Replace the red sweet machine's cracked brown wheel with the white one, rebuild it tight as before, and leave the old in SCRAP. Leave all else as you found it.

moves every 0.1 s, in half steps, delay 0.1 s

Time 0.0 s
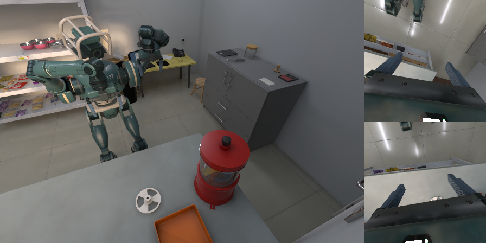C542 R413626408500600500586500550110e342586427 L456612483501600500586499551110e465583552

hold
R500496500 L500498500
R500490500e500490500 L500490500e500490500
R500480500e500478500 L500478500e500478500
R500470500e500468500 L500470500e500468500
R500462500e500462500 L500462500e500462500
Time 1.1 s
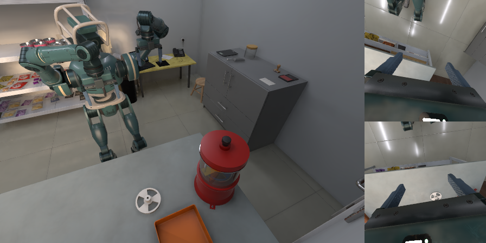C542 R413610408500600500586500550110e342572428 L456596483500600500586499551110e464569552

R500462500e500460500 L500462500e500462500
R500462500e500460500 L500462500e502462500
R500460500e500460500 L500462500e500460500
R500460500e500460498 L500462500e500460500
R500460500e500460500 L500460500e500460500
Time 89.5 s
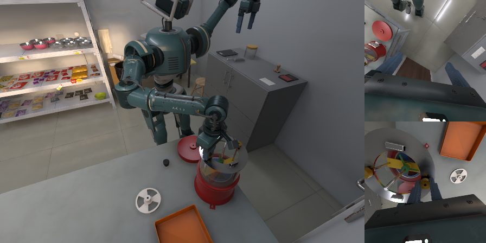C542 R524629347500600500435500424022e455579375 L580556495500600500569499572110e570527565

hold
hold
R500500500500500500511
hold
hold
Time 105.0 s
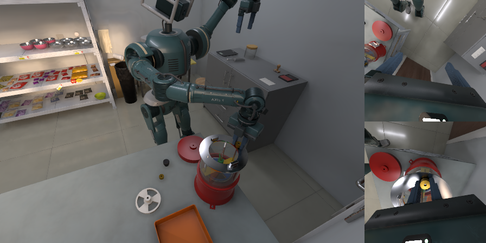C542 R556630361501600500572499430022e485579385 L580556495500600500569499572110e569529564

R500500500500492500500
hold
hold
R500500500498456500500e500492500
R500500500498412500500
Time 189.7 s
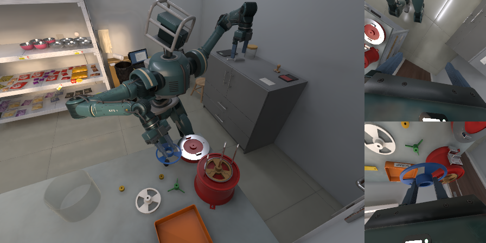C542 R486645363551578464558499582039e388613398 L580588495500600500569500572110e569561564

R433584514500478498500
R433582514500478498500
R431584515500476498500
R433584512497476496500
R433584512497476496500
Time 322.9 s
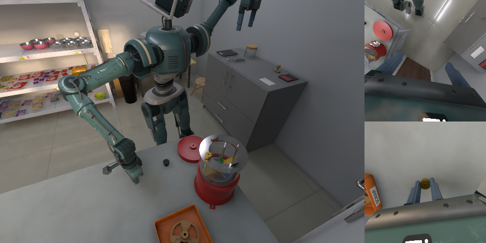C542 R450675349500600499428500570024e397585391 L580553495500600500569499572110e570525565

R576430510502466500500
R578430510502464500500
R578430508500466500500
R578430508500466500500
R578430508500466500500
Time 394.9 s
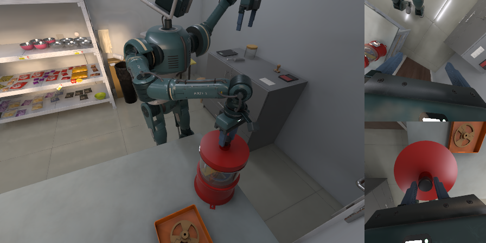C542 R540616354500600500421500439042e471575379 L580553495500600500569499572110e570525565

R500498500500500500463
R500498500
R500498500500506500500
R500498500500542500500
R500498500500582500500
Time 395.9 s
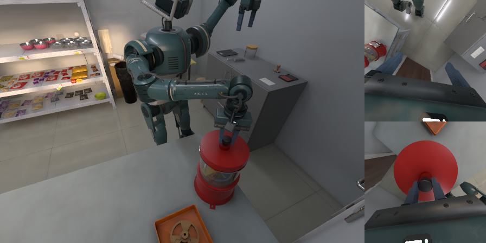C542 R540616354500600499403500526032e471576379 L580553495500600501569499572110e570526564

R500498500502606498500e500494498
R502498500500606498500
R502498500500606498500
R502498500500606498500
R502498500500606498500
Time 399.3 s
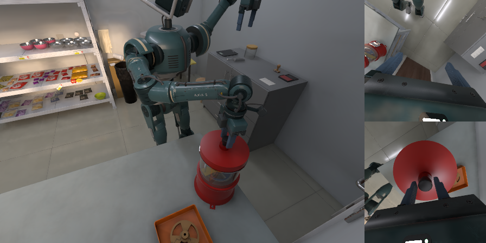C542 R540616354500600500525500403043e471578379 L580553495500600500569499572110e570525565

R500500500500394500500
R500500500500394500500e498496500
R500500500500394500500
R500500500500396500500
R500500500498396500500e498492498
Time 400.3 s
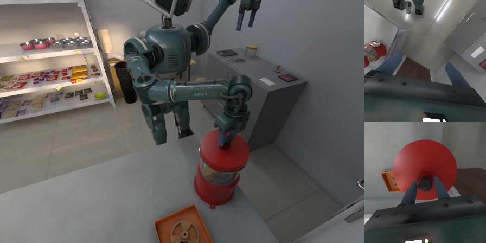C542 R540616354500600500578500563043e471577379 L580553495500600500569499572110e570525565

R500500500500394500500e498494500
R500500500498394500500
R500498500498396500500
R500500500500394500500
R500500500500394502500
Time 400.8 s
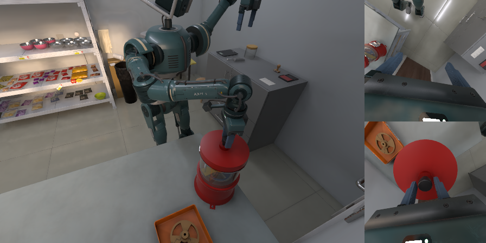C542 R540616354500600499489501599043e471576378 L580553495500600500569499572110e570525565

R500500500500394502500e502492502
R500500500500394500500
R500500500500394500500
R500500500500394500500
R500500500498396500500e498494498
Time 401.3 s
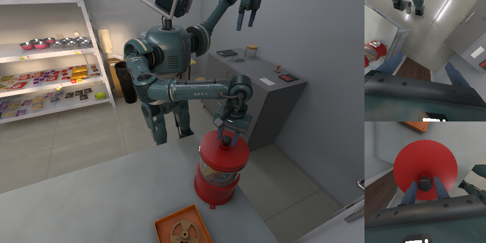C542 R540616354500600500410500543043e471576379 L580553495500600500569499572110e570525565

R500500500498394500500
R500500500500392500500
R500502500500396500500
R500500500500416500500
R500500500500456500500
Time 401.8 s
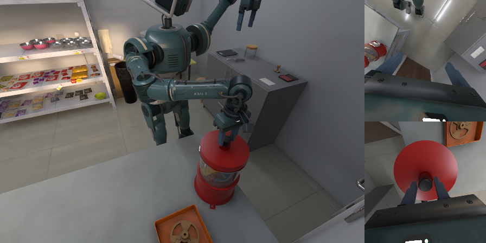C542 R540616354500600500414500449043e471575378 L580553495500600500569499572110e570524565

R500500500500488500500
R500500500
R500500500500500500460
R500500500500502500460
R500500500500502500461
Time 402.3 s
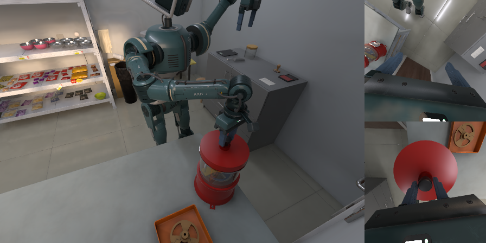C542 R540616354500600500421500439035e471576378 L580553495500600500569499572110e570524565

R500500500500500500500
R500500500500520500500
R500500500500562500500e500492500
R500500500500594500500
R500500500500604500500
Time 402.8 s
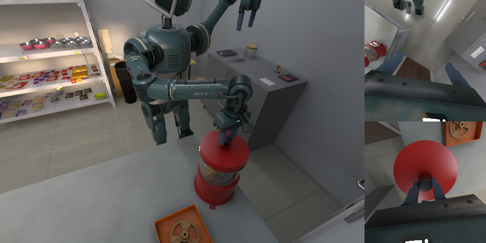C542 R540616354500600500406500467032e470575378 L580553495500600500569499572110e570525565

R500500500500606500500
R500500500500606500500
R500500500500608498500e498498500
R500500500500606498500 Le498504498
R500500500500604498500
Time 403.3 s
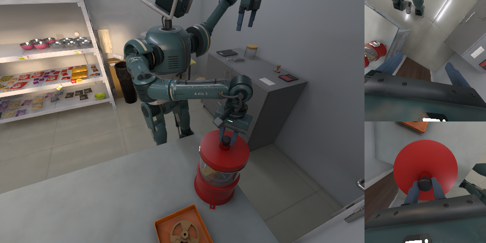C542 R540616354500600500422500562032e471575379 L580554495500600500569500572110e570526565

R498500500500604498500
R498500500500606498500
R498500500500608498500
R498500500500606498500
R498500500500606500500
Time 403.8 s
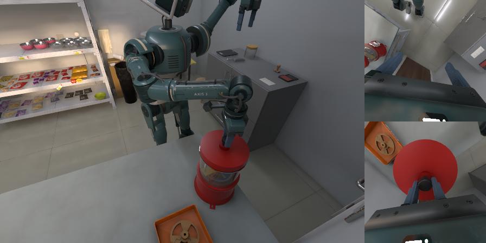C542 R540616354500600500510500599032e471576379 L580553495500600500569499572110e570525565

R498500500500606500500
R498500500500606500500e498500500
R498500502500606500500
R498500502500606500500
R498500502500606500500
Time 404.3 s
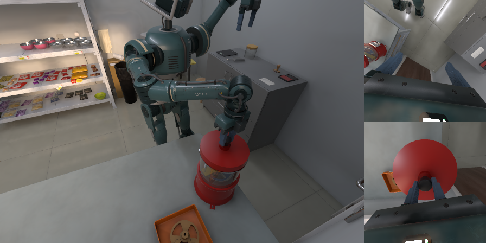C542 R540616354500600499589500545032e471577379 L580553495500600500569500572110e570526564

R498500502500606498500e497498496
R500500502500606498500 Le502496502
R500500502500606498500e498502500
R500500502500606498500
R500500502500606498500
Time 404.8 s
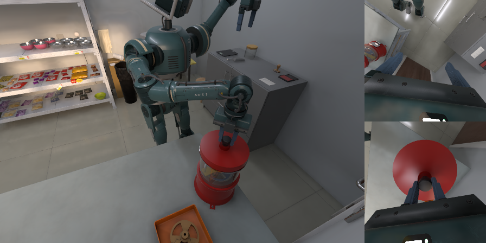C542 R540617354499600499586500448032e471577379 L580554495500600500569499572110e570526565

R500500502500606498500
R500500502500606498500e496502499
R500500502500586498500
R500500502500544498500
R500500502500512498500
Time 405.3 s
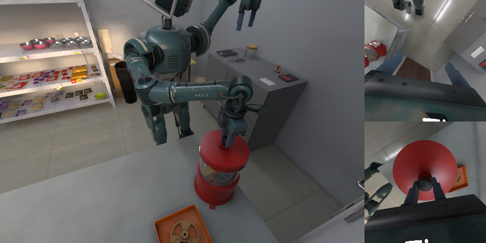C542 R540617354499600500514500401032e472578379 L580553495500600500569499572110e570525565

hold
hold
R500500500500500498510
hold
hold
hold
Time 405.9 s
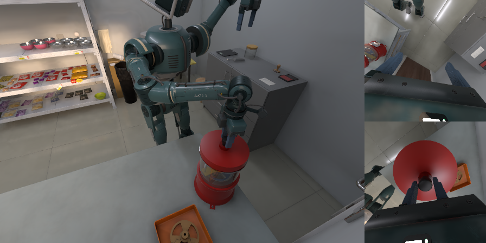C542 R540617354500600500512500401042e471578379 L580553495500600500569499572110e570525565

R500500500500478500500
R500500500498436500500
R500500500498406500500
R500500500500396500500e500494500
R500500500500394502500
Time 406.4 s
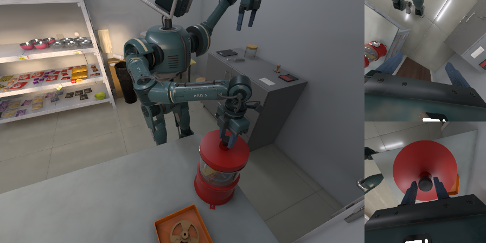C542 R540617354500600499551499414042e471578378 L580553495500600500569499572110e570525565

R500498500500394500500
R502498502500394500500e500492500
R500500500498394500500
R500500500500394500500
R500502500500394502500
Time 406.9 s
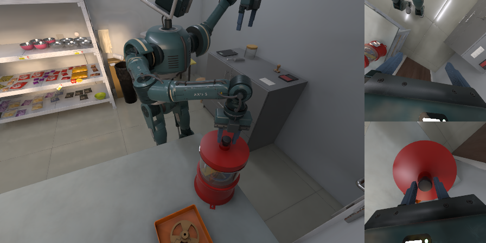C542 R540616354501600499600499497042e471577378 L580553495501600500569499572110e570525565

R500500500500394502500
R500500500500394500500e498496500
R500500500500394500500
R500498500498396500500
R500498500498396500500e498492498
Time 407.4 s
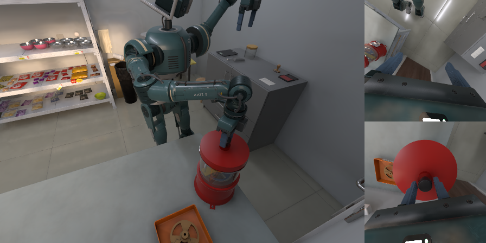C542 R540617354500600500555500583042e471577379 L580553495500600500569499572110e570526565

R500500500500394500500
R500502500500392500500
R500504500500394500500
R500500500500394500500
R500498500498394500500
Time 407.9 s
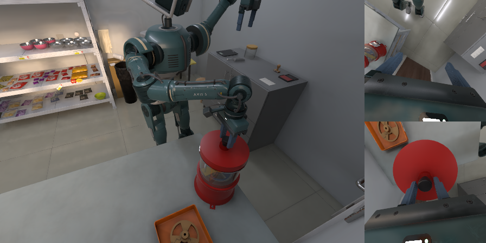C542 R540617354501600500460500591042e470576378 L580553495500600500569499572110e570525565

R500498500498394500500e500492500
R500500500500394502500
R500500498500394502500
R502500500500394500500
R500500500500394500500
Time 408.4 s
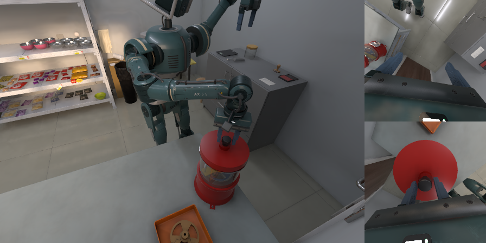C542 R540616354500600500401500515042e471576379 L580553495500600500569499572110e570525565

R500500500498394500500e496494501
R500500500498414500500 Le500500500
R500498500500458500500
hold
hold
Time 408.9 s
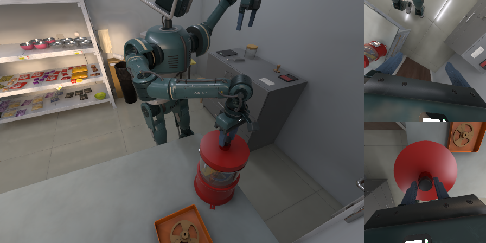C542 R540616354500600499420500440042e471574379 L580553495500600500569499572110e570525565

R500500500500500500460
R500500500500500500460
R500500500500500500464
hold
R500500500500518500500
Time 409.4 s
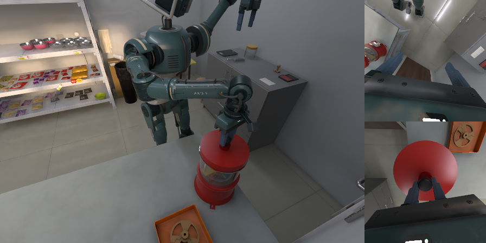C542 R540616354500600499420500440032e470574379 L580553495500600500569499572110e570525565

R500500500500558500500
R500500500500588498500
R500500500500596498500
R500500500502598498500
R500500500502598498500
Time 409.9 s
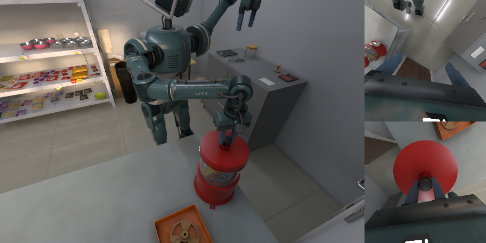C542 R540617354500600499400500492032e471575379 L580553495500600500569499572110e570525565

R500500500500598498500
R500500500500598498500e496496499
R500500500500598498500
R500500500500598498500
R500500500500598498500
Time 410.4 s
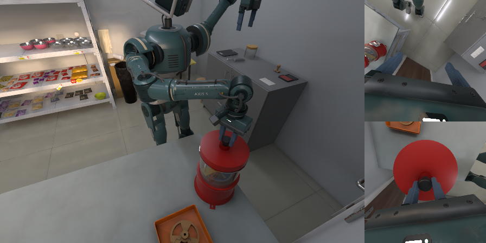C542 R540617354499600500434500575032e471575379 L580553495500600500569499572110e570524565

R500500500500598498500
R500500500498598498500
R500500500498598498500e496498499
R500500500498598498500
R500500500500598500500
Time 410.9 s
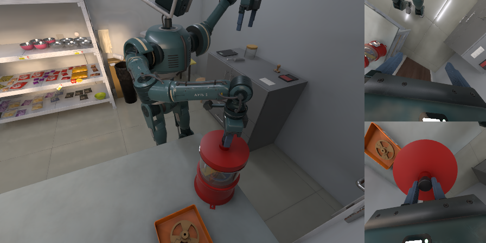C542 R540617354500600500521500598032e471576379 L580553495500600500569499572110e570525565

R500500500500588500500
R500500500500568500500
R500500500500554500500e498498500
R500500500500550500500
R500500500500550500500
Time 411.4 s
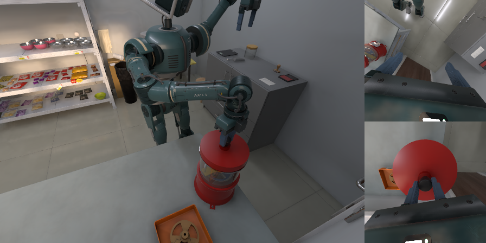C542 R540617354500600500581500558032e471577379 L580553495500600500569499572110e570525565

R500500500500550500500
R500500500500550500500
R500500502500548500500
R500500502500548500500e498498500
R500500502500550500500
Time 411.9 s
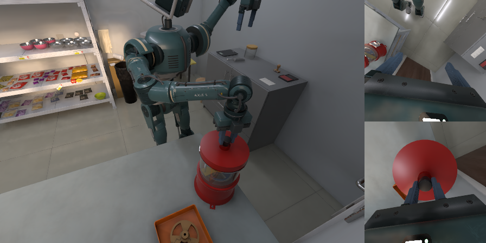C542 R540617354500600500599500515032e471577379 L580553495500600500569499572110e570525565

R500500500500550500500
R500500500500548500500
R500500500500548500500
R500500502500550500500
R500500502500544500500e496498501
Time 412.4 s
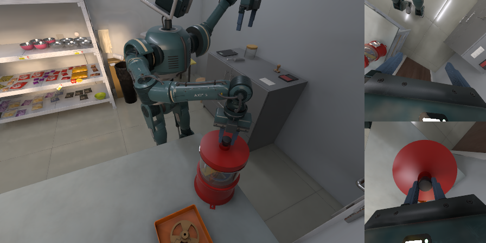C542 R540617354500600499595500469032e471578379 L580553495500600500569499572110e570525565

R500500500500486500500
hold
hold
hold
hold
R500500500500496500528
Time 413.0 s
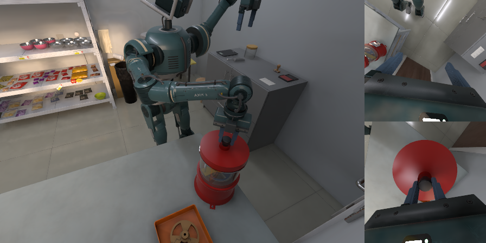C542 R540617354500600499594500465032e471577379 L580553495500600500569499572110e570526564

hold
hold
hold
hold
hold
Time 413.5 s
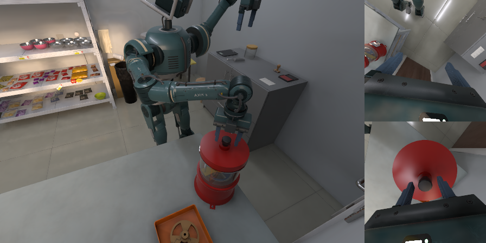C542 R540617354500600499594500467060e471577379 L580553495500600500569499572110e570526564

R500490500
R500468500
R495448505
R484442517
R470448529e464470491
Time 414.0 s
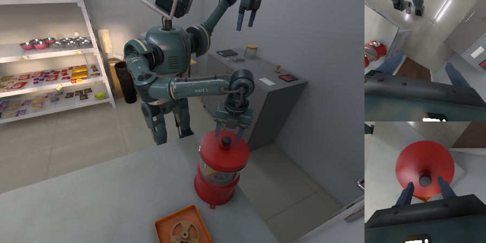C542 R540610354500600499594500467060e472575379 L580553495500600500569499572110e570526564

R449462548e433464486
R433478563e411466485
R428488568e413478489
R428492570e424488494
R428494570
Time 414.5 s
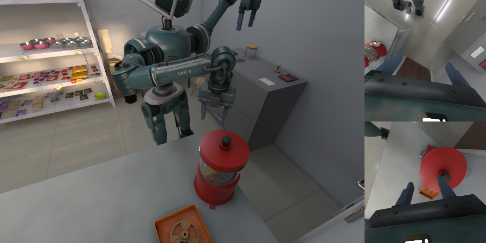C542 R525601368500600499594499467060e454566376 L580553495500600500569499572110e570525565

R435494563
R447494551
R465496534
R484498517
hold
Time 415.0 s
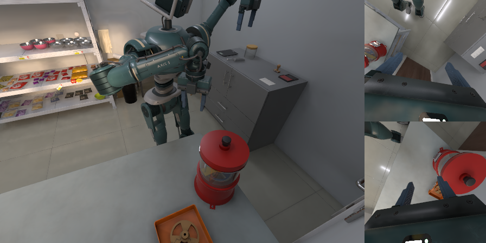C542 R510599383500600499594499467060e439567375 L580553495500600500569499572110e570526565

hold
hold
hold
R500502500
R502502500
hold
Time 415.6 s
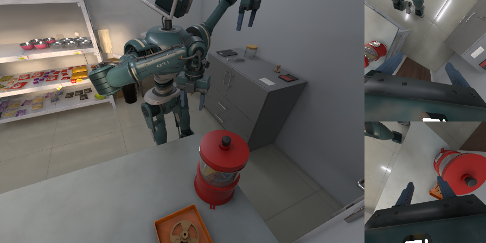C542 R509600384500600499594500467060e439567375 L580553495500600500569499572110e570526565

hold
hold
hold
hold
hold
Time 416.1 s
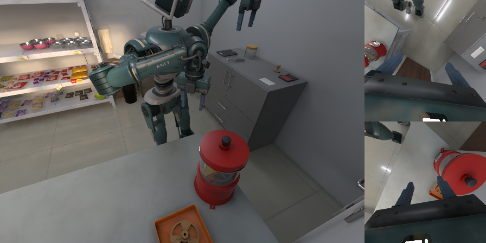C542 R509600384500600499594500467060e439567375 L580553495500600500569499572110e570526565

hold
hold
hold
hold
hold
